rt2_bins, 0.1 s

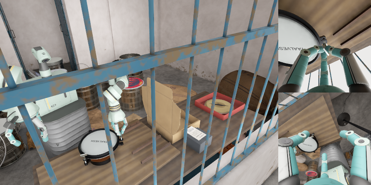R 560 -277 405, 0 1 -100, -94 -34 -1, 91, tips 0 -54 146, 47 27 147, -47 26 147. L 586 103 171, 12 -3 -99, 37 93 2, 0, tips 0 11 146, 6 -5 144, -5 -5 145. Base. Camera 1201 -371 822, -61 65 -46, 75 66 -6

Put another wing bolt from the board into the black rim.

0 128 128 128 128 128 128 90 128 128 128 128 128 128 128 128 128 128 128 126 128 128 128 228 128 128 128 128 128 128 128 128 128 128 128 128
